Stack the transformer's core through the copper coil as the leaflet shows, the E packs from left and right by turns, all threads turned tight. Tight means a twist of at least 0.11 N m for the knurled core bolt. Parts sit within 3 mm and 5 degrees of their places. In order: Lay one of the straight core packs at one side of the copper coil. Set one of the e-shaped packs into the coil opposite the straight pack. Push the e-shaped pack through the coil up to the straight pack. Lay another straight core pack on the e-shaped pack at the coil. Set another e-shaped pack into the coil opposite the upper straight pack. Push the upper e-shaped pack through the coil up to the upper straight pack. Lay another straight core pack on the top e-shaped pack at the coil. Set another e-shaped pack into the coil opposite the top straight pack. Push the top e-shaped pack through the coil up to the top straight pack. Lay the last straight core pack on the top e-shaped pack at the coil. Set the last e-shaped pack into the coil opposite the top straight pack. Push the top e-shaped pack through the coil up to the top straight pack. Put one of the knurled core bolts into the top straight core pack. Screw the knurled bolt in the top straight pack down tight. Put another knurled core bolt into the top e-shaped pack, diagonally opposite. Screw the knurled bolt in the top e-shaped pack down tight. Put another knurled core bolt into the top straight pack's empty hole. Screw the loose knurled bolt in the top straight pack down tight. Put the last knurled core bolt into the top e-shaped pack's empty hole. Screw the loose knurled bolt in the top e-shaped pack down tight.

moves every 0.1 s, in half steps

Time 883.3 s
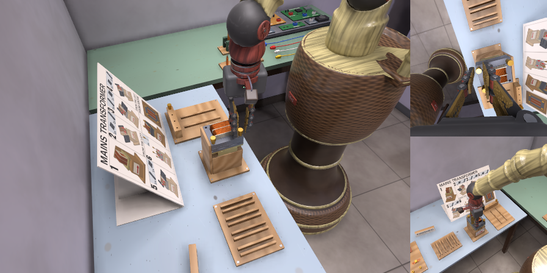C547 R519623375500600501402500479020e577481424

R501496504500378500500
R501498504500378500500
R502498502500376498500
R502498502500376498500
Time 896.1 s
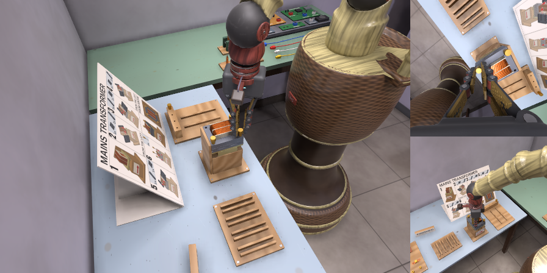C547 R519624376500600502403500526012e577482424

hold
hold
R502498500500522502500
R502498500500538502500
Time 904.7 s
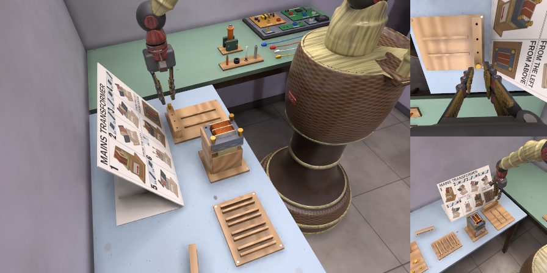C547 R460642436500600500405500468024e539503448

hold
R504510499
R507522497500502500500
R506528499
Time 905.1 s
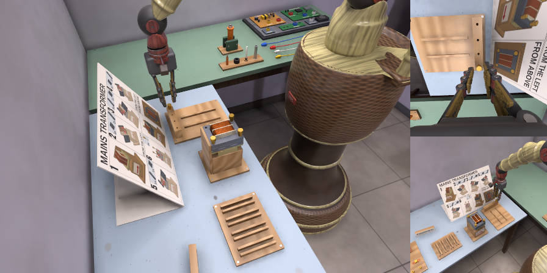C547 R461645435500600500405500469024e538504447

R502520500
R502512500
R502506500
hold
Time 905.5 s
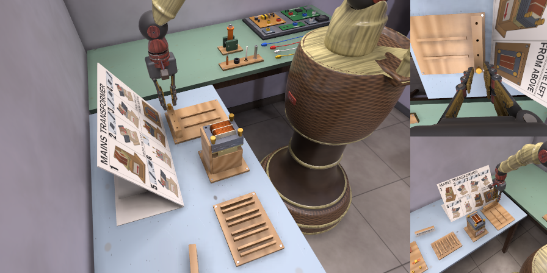C547 R460648435500600500405500469024e537506447

hold
R502498502500500500483
hold
hold
hold
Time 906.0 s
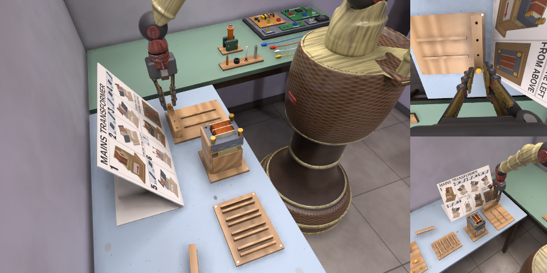C547 R460649435500600500405500469019e537507447

hold
hold
hold
hold
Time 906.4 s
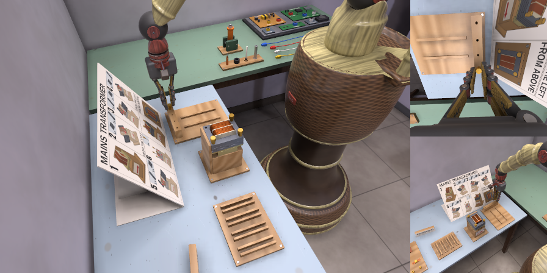C547 R460649435500600500405500469013e537507447

hold
hold
R502484500
R504470501
R502448500
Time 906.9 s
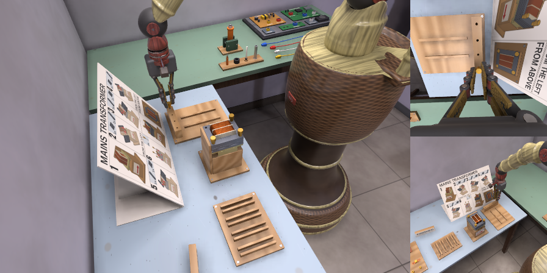C547 R461645435500600500405500469012e538505447

R504434501500496500500
R508432491500478500500
R518440479500454500500
R530436461502426502500
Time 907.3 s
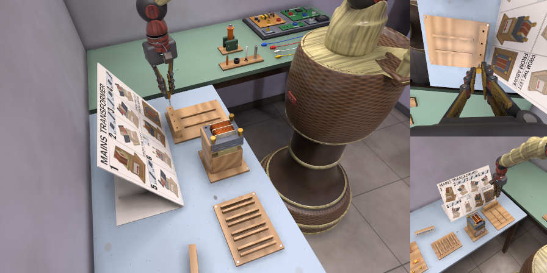C547 R463633432499600500414499449012e543498447

R538422448501406504500
R549422436501394504500
R554430429502390502500
R557444421502390500500
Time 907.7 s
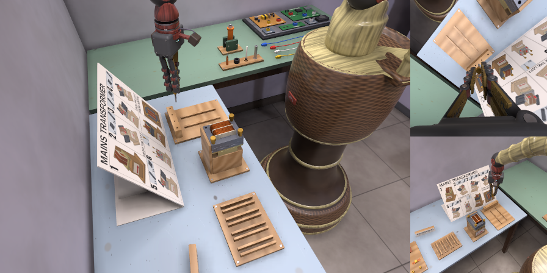C547 R472618418496600500472498404012e556487442

R556452417502390498500
R559460413502388498500
R561466414502388500500
R560476416502390500500
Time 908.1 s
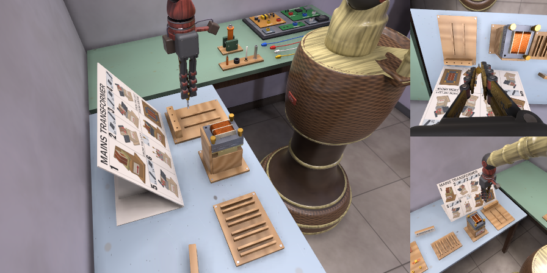C547 R484611400496600499548501412012e565482437

R557484421502392498500
R549496432503402496500
R538506446503418496500
R527510464501442496500
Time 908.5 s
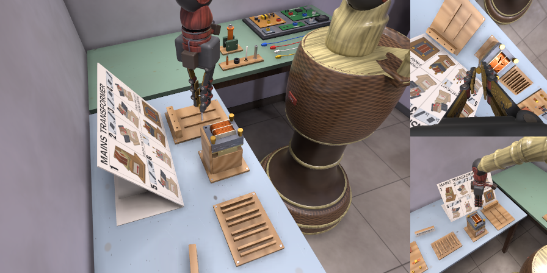C547 R493611387499600500591501459012e569481431

R516506479501462496500
R510500492498480498500
hold
hold
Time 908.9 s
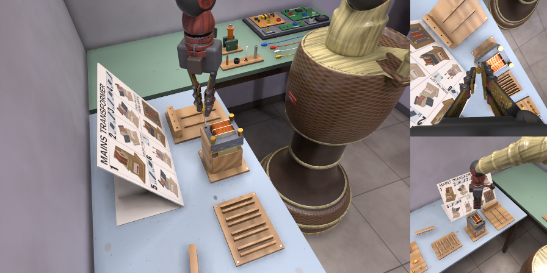C547 R495612385500600500596500471012e569482429

hold
R500508500
R500516498502500500500
R500516500
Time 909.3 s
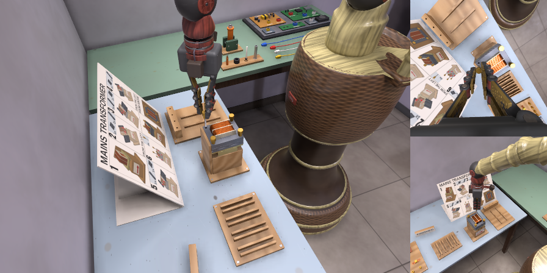C547 R495615384500600500596500471012e568483429

R502508502
R501506504
R503508505
hold
